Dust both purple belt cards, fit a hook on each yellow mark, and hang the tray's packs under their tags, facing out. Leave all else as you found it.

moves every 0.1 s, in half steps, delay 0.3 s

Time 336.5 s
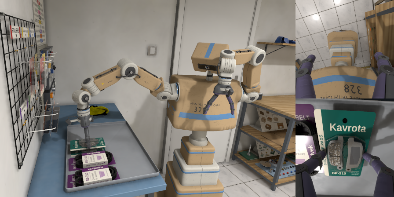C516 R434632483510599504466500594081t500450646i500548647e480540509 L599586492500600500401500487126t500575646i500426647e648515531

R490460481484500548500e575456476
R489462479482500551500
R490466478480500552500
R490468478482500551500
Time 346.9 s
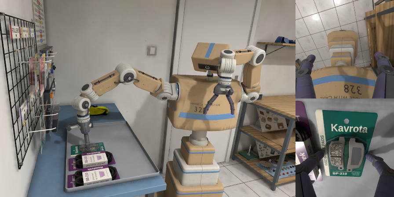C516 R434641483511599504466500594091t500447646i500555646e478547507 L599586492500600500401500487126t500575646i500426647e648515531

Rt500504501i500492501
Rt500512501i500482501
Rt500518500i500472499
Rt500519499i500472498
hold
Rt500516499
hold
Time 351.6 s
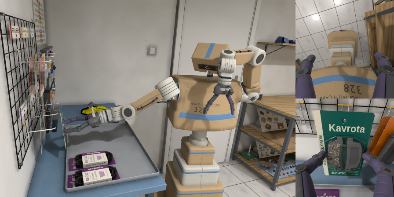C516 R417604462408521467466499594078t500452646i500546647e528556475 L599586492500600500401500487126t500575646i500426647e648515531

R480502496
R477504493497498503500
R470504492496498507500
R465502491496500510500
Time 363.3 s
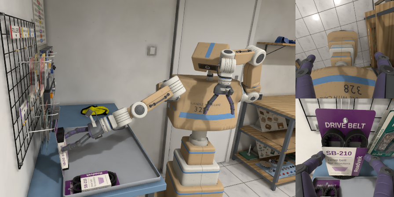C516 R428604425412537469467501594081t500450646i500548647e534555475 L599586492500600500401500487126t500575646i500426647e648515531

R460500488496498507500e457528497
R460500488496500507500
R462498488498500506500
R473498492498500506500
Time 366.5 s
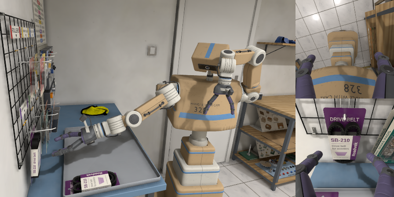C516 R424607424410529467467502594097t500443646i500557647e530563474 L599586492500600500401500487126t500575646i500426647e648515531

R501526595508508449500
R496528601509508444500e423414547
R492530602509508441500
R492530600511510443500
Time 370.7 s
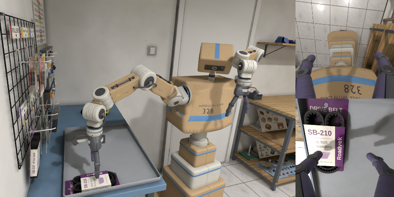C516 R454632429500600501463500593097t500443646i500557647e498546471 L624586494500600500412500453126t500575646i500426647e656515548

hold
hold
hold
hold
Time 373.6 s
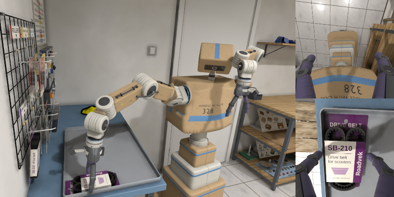C516 R454638416489599496465500594098t500441646i500557647e502552465 L624586494500600500412500453126t500575646i500426647e656515548

hold
hold
Rt500502500i500496500
Rt500501500
Ri500496500
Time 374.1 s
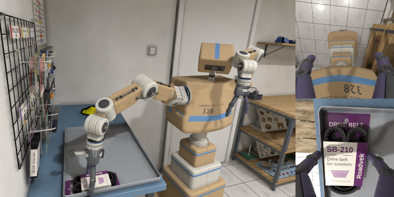C516 R454639416489599496465500594096t500440646i500553647e502553465 L624586494500600500412500453126t500575646i500426647e656515548

Ri500496500
Ri500496500
Ri500496500
Rt500509501i500492500
Rt500518501i500479499
Rt500528500i500465496
Rt500529499i500461494
Rt500531498i500460493
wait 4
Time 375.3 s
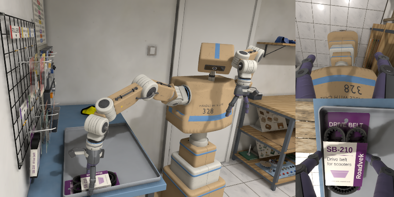C516 R454639416488599496465499594089t500443646i500549647e502553464 L624586494500600500412500453126t500575646i500426647e656515548

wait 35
R502494504
R500486506
R502472504497500500500
R502454504495498503500
R503444505494498510500t500529498
R501440508491500519500
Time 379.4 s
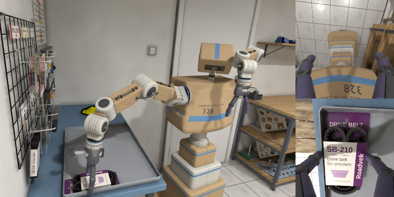C516 R454637417488599497466499594089t500444646i500549647e503552465 L624586494500600500412500453126t500575646i500426647e656515548

R498444511486500528500
R494450516482500538500e586448491
R491454522481500545500
R490456523480500549500
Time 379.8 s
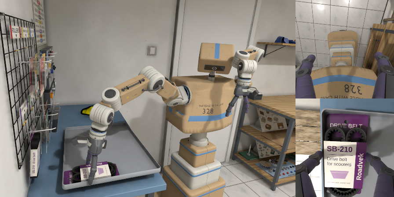C516 R453626418475596492465499594088t500445646i500549647e513541464 L624586494500600500412500453126t500575646i500426647e657515548

R487458521480500549500
R484460518480500549500
R480468517482500551500t500526493i500471490e571532477
R478474515482500551500t500523493i500478492e558546474
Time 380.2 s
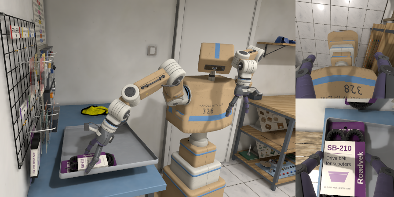C516 R450618421447583481466499594062t500457646i500535646e530535462 L624586494500600500412500453126t500575646i500426647e656515548

R474478514482500551500t500499503i500508508
R471480514482502551500t500494506i500512510
R471486514482502551500t500496505i500509508
R472490513480500552500t500503501i500500502
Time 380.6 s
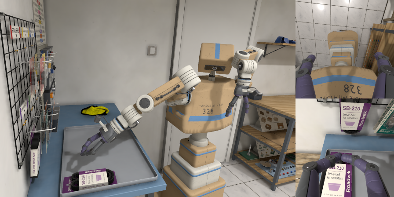C516 R445611424421555472466500594000t500488640i500500637e545540458 L624586494500600500412500453126t500575646i500426647e656515548

R474492511482500548500t500506500i500496501e504630474
R474492509483500541500t500506500i500495500
R476494508486500531500t500505500i500495500
R481496507491500522500t500505500
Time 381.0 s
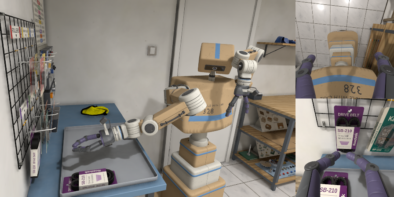C516 R438607426407515467467500594009t500484646i500510647e552568449 L624586494500600500412500453126t500575646i500426647e656515548

R486496504494500513500t500506500
R490496502t500505500
R494496500t500505498i500492497
Rt500507496i500488494
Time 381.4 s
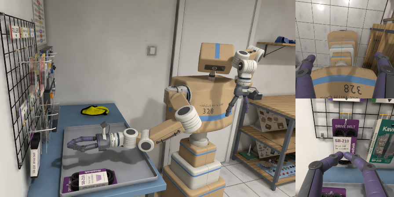C516 R434606427406497466466501594000t500491646i500506647e549582449 L624586494500600500412500453126t500575646i500426647e656515548

R500496503t500503498i500493497
hold
Ri500495498
hold
R500496503501500499500t500502499i500496498
R503500503502500494500t500490501i500509501
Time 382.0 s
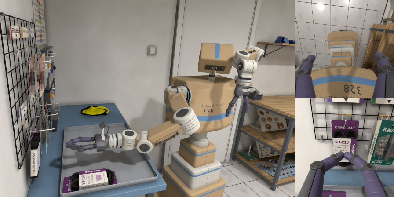C516 R433606426406497466466501594000t500492646i500505647e548583449 L624586494500600500412500453126t500575646i500426647e656515548

R507504501503500487500t500468503i500534503
R513510501508500475500t500459501i500549500
R516514500512502465500t500464498i500542498e501410501
R520518499516502455500i500524497
R523522499517500448500t500492498
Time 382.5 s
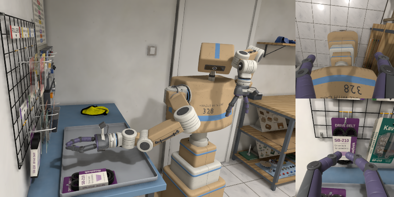C516 R434607426406502466466501594019t500479648i500515648e549580449 L624586494500600500412500453126t500575646i500426647e656515548

R524524497517500445500i500503499
R522526496518500444500
R524526494518500444500e438424531
R522526496519500445500e430440531
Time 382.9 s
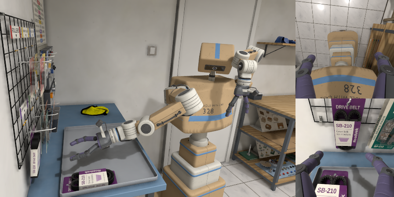C516 R438614425413538469467501595095t500444646i500555647e546554452 L624586494500600500412500453126t500575646i500426647e656515548

R522526496519500445500
R520526496518500444500
R520526496518502444500
R520528496518502447500
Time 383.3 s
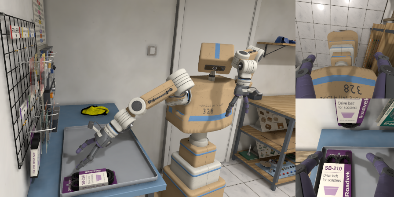C516 R443621424435573478468501595096t500444646i500556646e533541458 L624586494500600500412500453126t500575646i500426647e656515548

R518526497517502451500
R514520499515502459500
R513514501511500470500
R509508502506500481500
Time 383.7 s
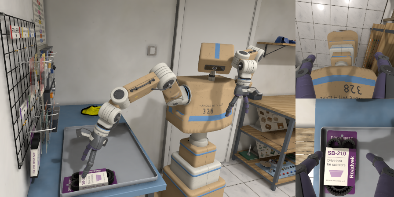C516 R448629423469594489470501595096t500443646i500556646e513542464 L624586494500600500412500453126t500575646i500426647e656515548

R504502504501500490500
hold
R501496501500500500500
hold
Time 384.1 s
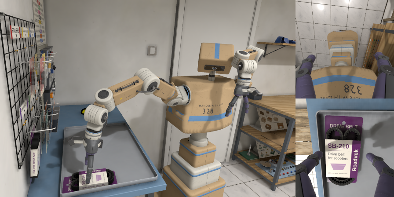C516 R451632422487599496470500595096t500444646i500556646e503547467 L624586494500600500412500453126t500575646i500426647e657515548

R502496504
hold
R502496504
hold
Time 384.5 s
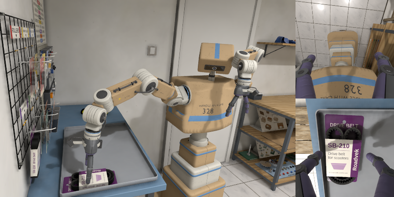C516 R451632422488599497470500595096t500444646i500556646e502548467 L624586494500600500412500453126t500575646i500426647e656515548

R500504503
R499512504
R499514504
R500514506
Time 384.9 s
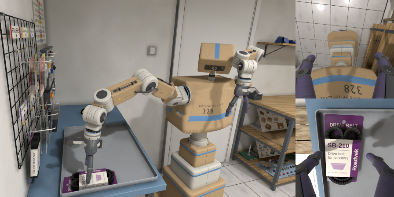C516 R451632422488599496470500595096t500444646i500556646e502548467 L624586494500600500412500453126t500575646i500426647e656515548

R502510504
R502506504
R501502508
R498500514
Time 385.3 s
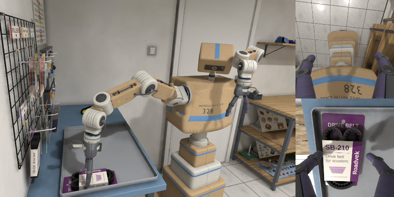C516 R450636423488599497470500595096t500443646i500556646e502550466 L624586494500600500412500453126t500575646i500426647e656515548

R497498516
R497498516
R501500508t500501501
R503502503
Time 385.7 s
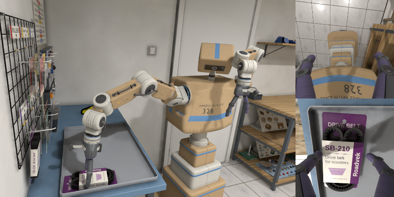C516 R450637424488599496470500595097t500443646i500556646e502550467 L624586494500600500412500453126t500575646i500426647e656515548

R504504498t500501500
R503506497
R501504499
hold
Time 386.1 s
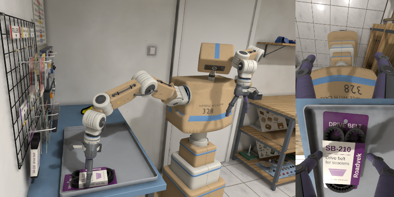C516 R450638425488599496470500595096t500444646i500556646e502550466 L624586494500600500412500453126t500575646i500426647e656515548

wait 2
Rt500504500i500495500
hold
Rt500504500i500494500
Ri500494500
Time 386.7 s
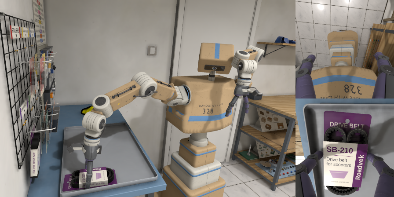C516 R450639424488599496470500595095t500444646i500556646e501551466 L624586494500600500412500453126t500575646i500426647e656515548

Rt500502500i500499500
Rt500503501i500492501
Rt500513500i500477499
Rt500523499i500463495
R502492504t500526497i500462493
R502484504t500529496i500461492
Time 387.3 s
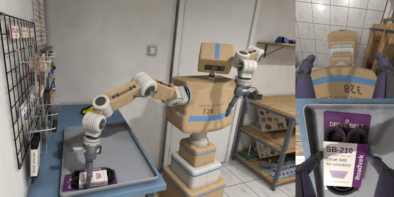C516 R450639424488599496470500595085t500448646i500550647e501551466 L624586494500600500412500453126t500575646i500426647e656515548

R502470504499500501500
R503456505497500503500i500461492
R503446505496500510500
R505444507494498519500
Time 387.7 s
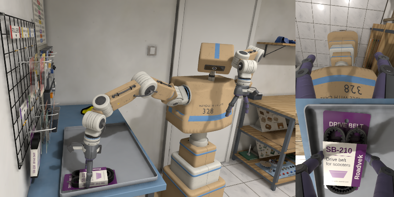C516 R450638424488599496470500595081t500450646i500547647e502550466 L624586494500600500412500453126t500575646i500426647e656515548

R505446510490498529500e576452487
R503450511487498539500e597456481
R499454513486498546500e603474477
R495456512485498551500e603492477
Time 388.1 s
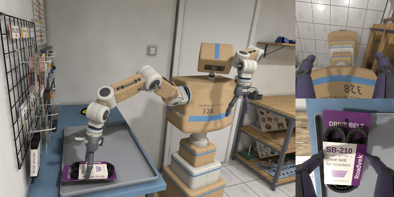C516 R450627424478597492469501595081t500450646i500548647e513539465 L624586494500600500412500453126t500575646i500426647e656515548

R491458510485498551500
R488460511483498552500
R485466508483500552500
R481472507485500551500
